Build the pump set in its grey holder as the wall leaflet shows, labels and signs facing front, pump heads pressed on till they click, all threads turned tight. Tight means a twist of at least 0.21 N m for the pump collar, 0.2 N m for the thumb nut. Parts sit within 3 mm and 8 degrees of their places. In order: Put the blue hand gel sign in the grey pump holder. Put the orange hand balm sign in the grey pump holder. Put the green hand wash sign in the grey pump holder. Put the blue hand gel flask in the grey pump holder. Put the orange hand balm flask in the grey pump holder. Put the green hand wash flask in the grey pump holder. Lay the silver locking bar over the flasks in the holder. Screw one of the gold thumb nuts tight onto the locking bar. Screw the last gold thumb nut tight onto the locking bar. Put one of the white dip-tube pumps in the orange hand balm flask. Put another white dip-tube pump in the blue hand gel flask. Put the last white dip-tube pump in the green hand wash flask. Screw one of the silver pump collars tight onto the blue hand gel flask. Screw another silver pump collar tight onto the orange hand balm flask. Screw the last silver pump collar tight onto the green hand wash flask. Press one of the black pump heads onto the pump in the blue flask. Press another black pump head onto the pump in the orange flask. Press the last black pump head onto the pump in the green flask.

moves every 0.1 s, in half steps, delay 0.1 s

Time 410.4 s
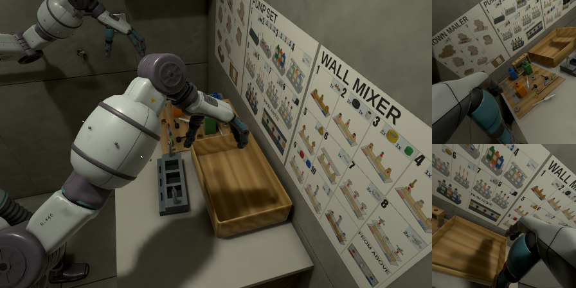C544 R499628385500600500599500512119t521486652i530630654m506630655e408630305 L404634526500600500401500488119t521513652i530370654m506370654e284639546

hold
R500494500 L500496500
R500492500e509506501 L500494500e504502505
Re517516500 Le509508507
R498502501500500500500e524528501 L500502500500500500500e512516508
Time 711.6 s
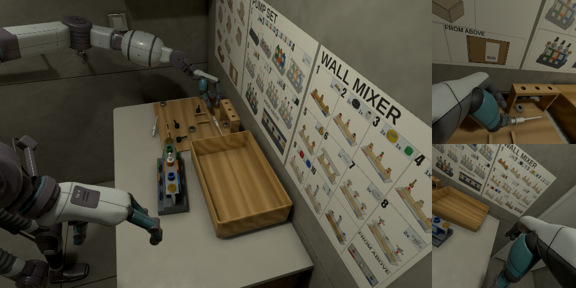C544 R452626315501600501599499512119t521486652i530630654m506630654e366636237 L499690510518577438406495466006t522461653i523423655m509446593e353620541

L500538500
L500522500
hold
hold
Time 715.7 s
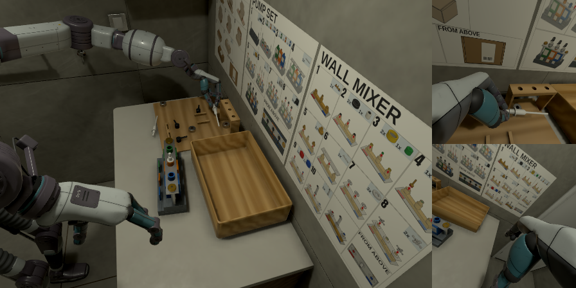C544 R452626315501600501599499512119t521486652i530630654m506630654e366636237 L500681508515577439405493468000t521452653i524430655m509444579e353615542

L490396459513504501500e491436515
L481416432522506502500e496436510
L476434408530506501500
L472448393535508501500
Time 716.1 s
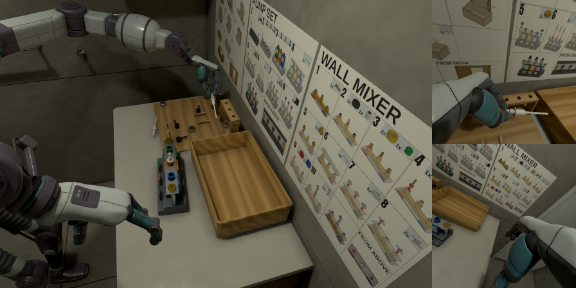C544 R452626315501600501599499512119t521486652i530630654m506630654e366637237 L497664499514584447405497470000t521452653i524430655m509444579e352605544

L470462387538508502500
L469468385538508502500e531460481
L469470385539508501500e540460475
L469468385539508501500e549460467
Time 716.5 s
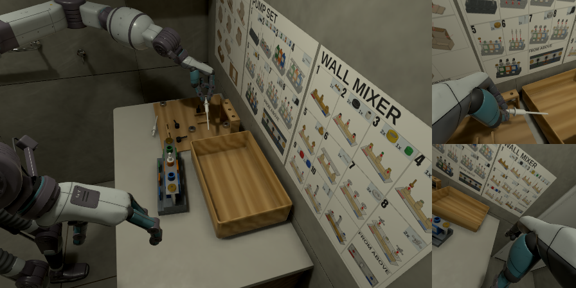C544 R452626315501600501599499512119t521486652i530630654m506630654e366636237 L490655475513596474403506475000t521452653i524430655m509444579e357594542

L469472385538508502500e559464459
L471466385538508502500e566458450
L469472385540508503500e573456440
L467472386540508503500e577454430
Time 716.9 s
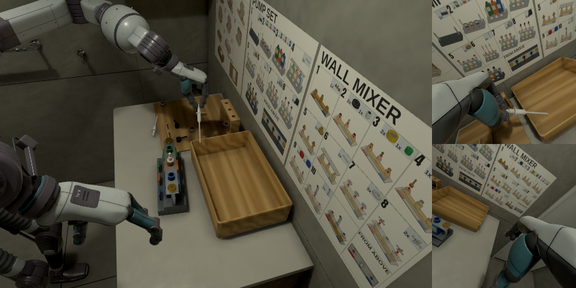C544 R452626315501600501599499512119t521486652i530630654m506630654e366636237 L484649453512599499402512482000t521452653i524430655m509444579e369586532

L469470385540508503500e578450421
L469470385539508501500e581448407
L468474383540508503500e581448396
L468472383540506503500e580448384
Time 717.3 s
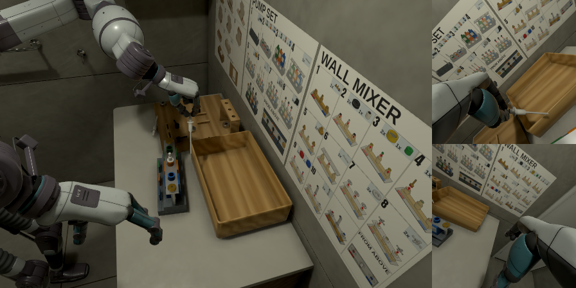C544 R452626315501600501599499512119t521486652i530630654m506630654e366636237 L477642431513596525402516491000t521452653i524430655m509444579e385576515

L469472385540506503500e575446375
L467474386540508503500e567448367
L467474386540508503500e560450359
L467474386539506501500e551452354
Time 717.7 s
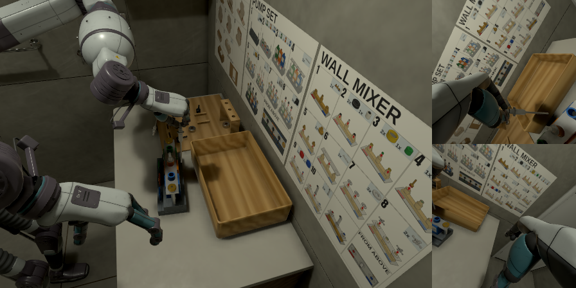C544 R452626315501600501599499512119t521486652i530630654m506630654e366636237 L471636409515585550401517500000t521452653i524430655m509444579e399565489

L469476392538506502500
L471480402533506502500
L480492428526504500500
L489514461515502500500
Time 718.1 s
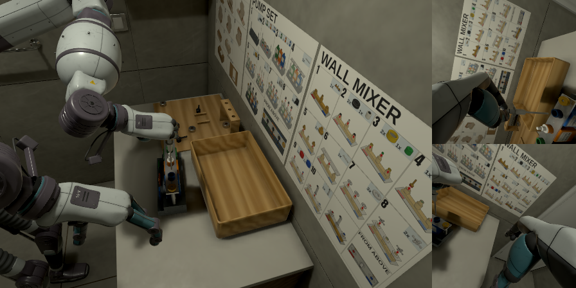C544 R452626314501600501599499512119t521486652i530630654m506630654e366636237 L465631390517572568402516508000t521452653i524430655m509444579e406559464

L496520489
L500514500
L501502502
hold
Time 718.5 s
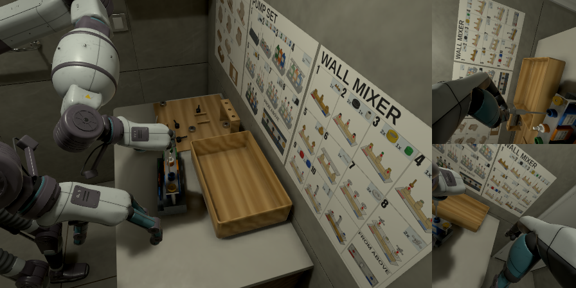C544 R452626315501600501599499512119t521486652i530630654m506630654e366636237 L465634388517570569402516508000t521452653i524430655m509444579e407561460

hold
hold
Lt504484495
hold
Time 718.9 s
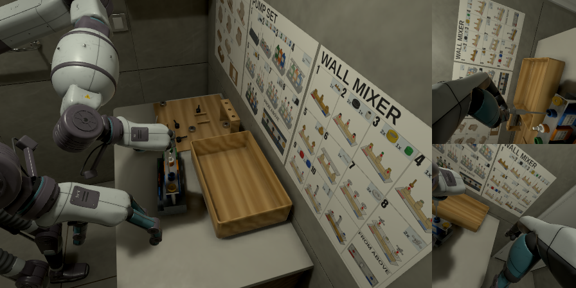C544 R452626314501600501599499512119t521486652i530630654m506630654e366636237 L465634388517570569402516508000t521452653i524430655m509444579e407561460

hold
hold
hold
L501500502500502500500
L500504504499502498500
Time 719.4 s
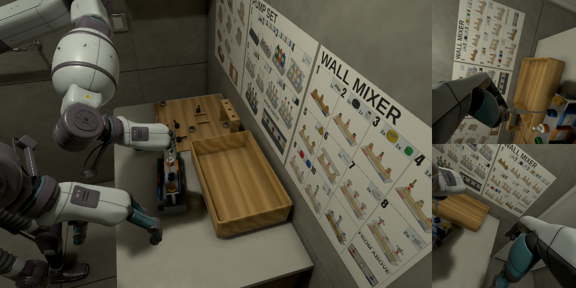C544 R452626315501600501599499512119t521486652i530630654m506630654e366636237 L465634388517570569402516509000t521452653i524430655m509444579e407561461

L499506507499502498500e497494508
L500508504499502498500
L501508502
L500512500
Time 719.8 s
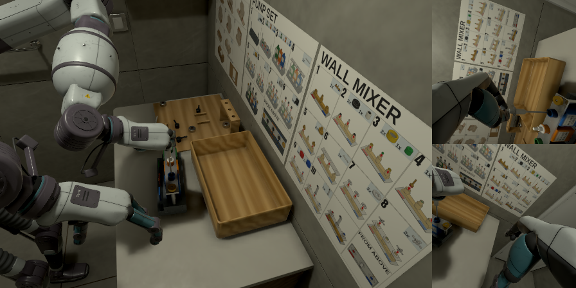C544 R452626315501600501599499512119t521486652i530630654m506630654e366636237 L465635389519570569402517510000t521452653i524430655m509444579e407560462

L500510500
L500508500
L500508500
hold
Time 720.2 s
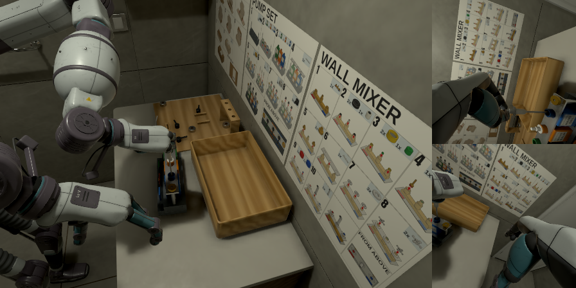C544 R452626315501600501599499512119t521486652i530630654m506630654e366636237 L465637389519570569402517510000t521452653i524430655m509444579e407562462

hold
hold
L500514500
L500532500
L500556500e510528492
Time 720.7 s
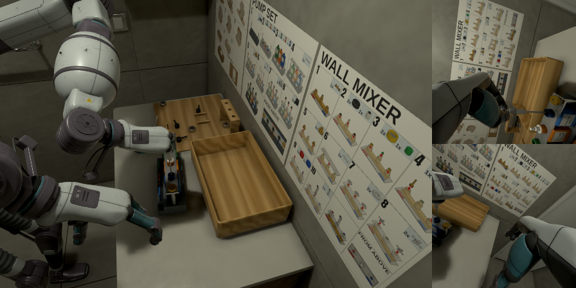C544 R452626315501600501599499512119t521486652i530630654m506630654e366636237 L465639389519570569402517510000t521452653i524430655m509444579e408564461

L500566500e511534491
L500564500e511534489
L500556500e510532492
L500540500
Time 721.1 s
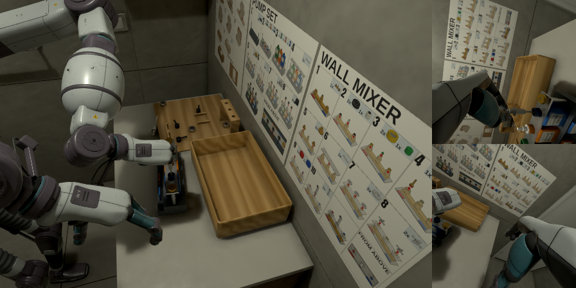C544 R452626315501600501599499512119t521486652i530630654m506630654e366636237 L465652389519570569402517510000t521452653i524430655m509444579e410570459

L498538501
L498534501
L500530500
L500530500
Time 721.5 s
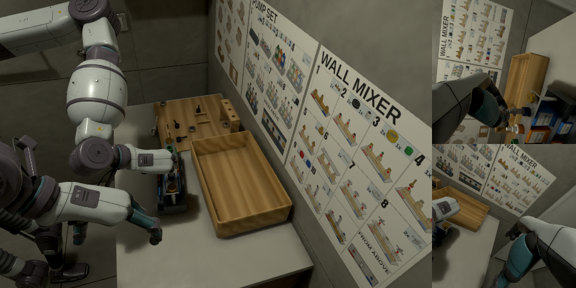C544 R452626315501600501599499512119t521486652i530630654m506630654e366636237 L465658389519570569402517510000t521452653i524430655m509444579e411574459

L500526500
L500516500
hold
hold
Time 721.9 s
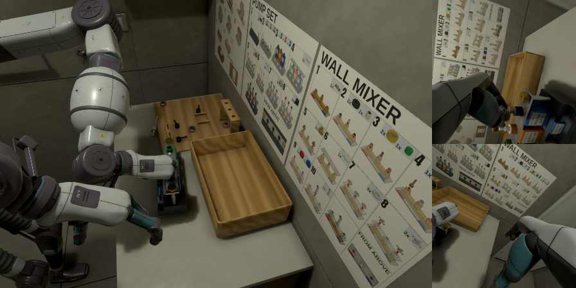C544 R452626315501600501599499512119t521486652i530630654m506630654e366636237 L465664389519570568402517510000t521452653i524430655m509444579e412578458

hold
Lt502492497i501508497
Lt501500500i500501500
Lt500501500i500499500
hold
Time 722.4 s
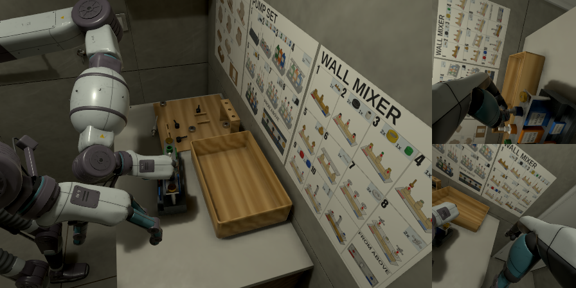C544 R452626315501600501599499512119t521486652i530630654m506630654e366636237 L465664389519570568402517510000t522454653i524429655m509444579e412578458

Lt500501500i500499500
hold
Lt500505500i499495500m500500501
Lt500509499i499491499m500499504
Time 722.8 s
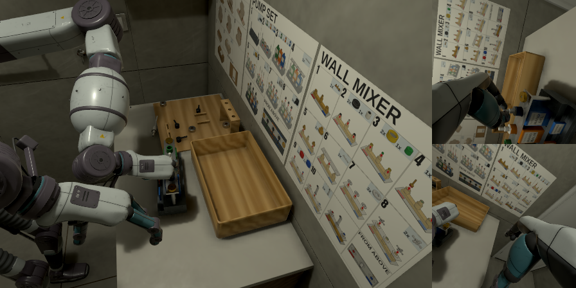C544 R452626315501600501599499512119t521486652i530630654m506630654e366636237 L465664389519570568402517510000t521455653i524428655m509444579e412578458

Lt500508500i499493500m500502508
Lm500502510
Lt500501500m500501506
Lm500499504
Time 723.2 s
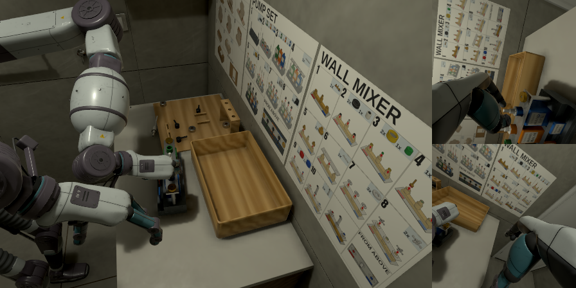C544 R452626315501600501599499512119t521486652i530630654m506630654e366636237 L465664389519570568402517510010t521464653i523420655m509446588e412578458

Lm500500503
Lm500500503
hold
Lm500500502
hold
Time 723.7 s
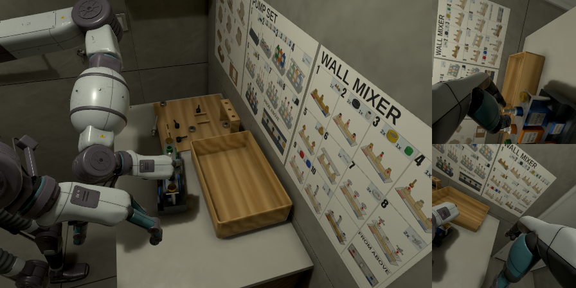C544 R452626315501600501599499512119t521486652i530630654m506630654e366636237 L465664389519570568402517510010t521463653i523420655m509445592e412578458

L500492500
L500480500e497480497
L501458502
L500436504
L490438523t500498501i500504500
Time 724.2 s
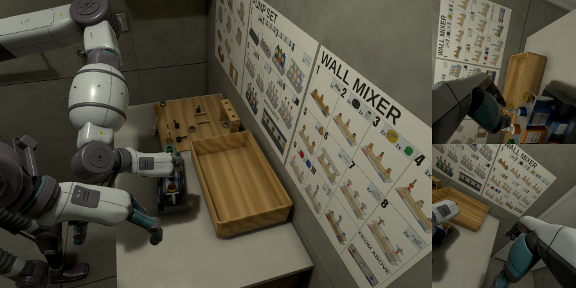C544 R452626315501600501599499512119t521486652i530630654m506630654e366636237 L465658389519570568402517510010t521463653i523420655m509446593e410572460

L477462557503498501500t500499500i500504499e482468552
L469496584503496503500t501493498i502509497m500500497e480482568
L466522593503496503500t500498500i500501500m499500500e481498570
L466536593501496502500t500496499i500504499m500500499e480508573
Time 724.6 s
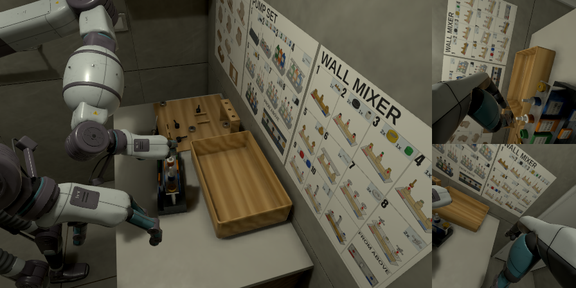C544 R452626314501600501599499512119t521486652i530630654m506630654e366636237 L461652399518570569402516509005t522460653i524425654m509446592e407568468

L465546594503494503500t500491498i501508498m500500497e481516570
L464544592t500501501i500498501m500500501e478516569
L464542592503496503500e475516571
L465542594503496503500e472514570
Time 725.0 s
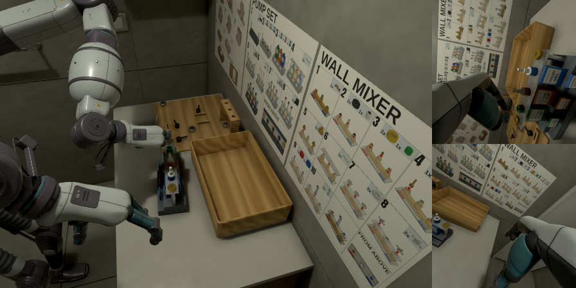C544 R452626315501600501599499512119t521486652i530630654m506630654e366636237 L454660418515569571401515507000t522454651i525431653m509446590e403571483

L465542594501494504500e469514568
L466544591501494504500e469516567
L466542591503496503500e465516568
L464542592503496501500e462516565
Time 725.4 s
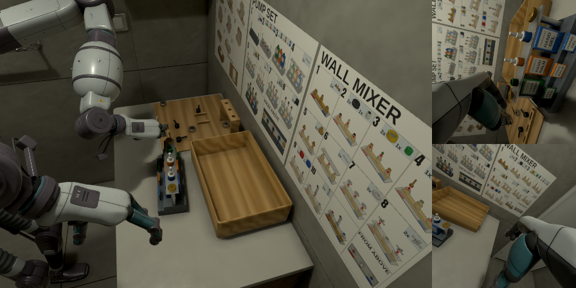C544 R452626315501600501599499512119t521486652i530630654m506630654e366636237 L446668438512568572401513504004t522459654i524424655m508446593e397574498

L465542594503496501500e459514564
L465544594503496503500e457516565
L464544592503496503500
L468544586501496502500e444546576
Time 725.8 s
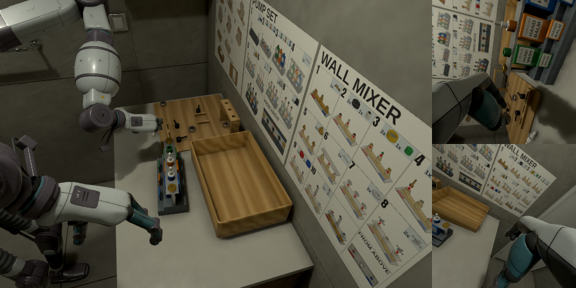C544 R452626315501600501599499512119t521486652i530630654m506630654e366636237 L438678459509567574401511502004t522459654i524424655m508446593e386578515

L470548577501496502500e438574581
L476556559e449580561
L487558538e466578538
L496554517503500501500e483566517
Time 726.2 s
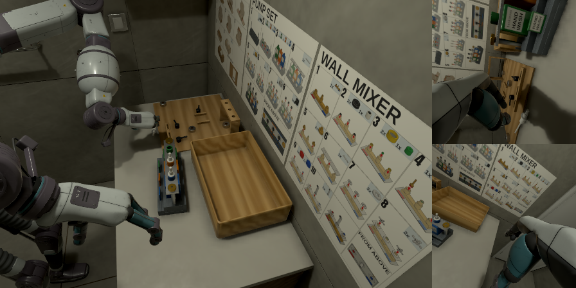C544 R452626315501600501599499512119t521486652i530630654m506630654e366636237 L432687473506567574401510499004t522459654i524424655m508446593e377589526

L498546505
L502526499
hold
hold
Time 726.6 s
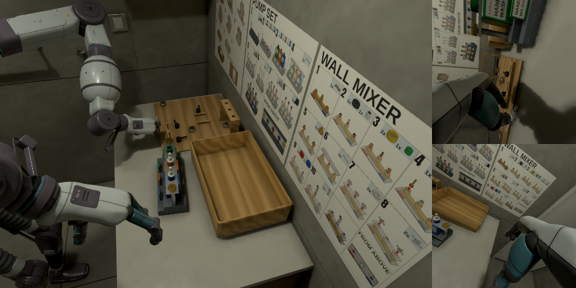C544 R452626315501600501599499512119t521486652i530630654m506630654e366636237 L432696475506566575400509499004t522459654i524424655m508446593e375599528

hold
hold
hold
L502510499
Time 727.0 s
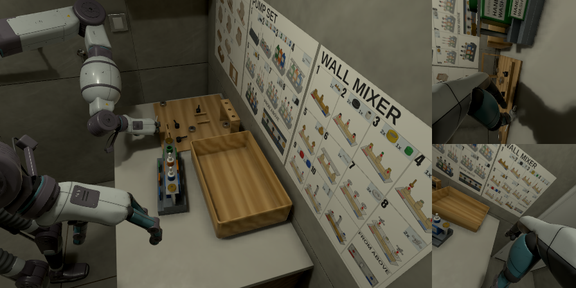C544 R452626315501600501599499512119t521486652i530630654m506630654e366636237 L432696475506566575400510500004t522459654i524424655m508446593e375599528

L504520499497500499500
L502528499
L502524499
L502522499e510510492
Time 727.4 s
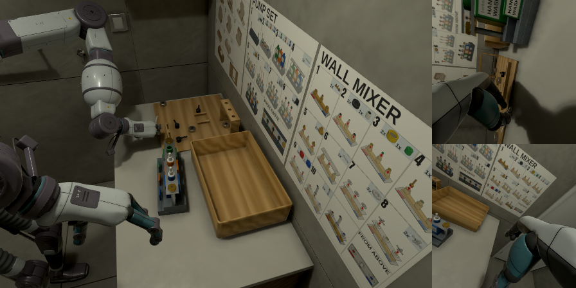C544 R452626315501600501599499512119t521486652i530630654m506630654e366636237 L432701475506567574401510499004t522459654i524424655m508446593e375602528

L500520500e510506492
Le503506497
L500502500
hold
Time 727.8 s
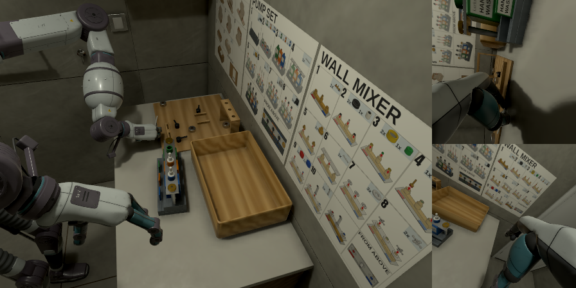C544 R452626315501600501599499512119t521486652i530630654m506630654e366636237 L433703474506567574401510499004t521459654i524424655m508446593e377603527

hold
Lt500497500i500503500
Lt500494500i500506500
hold
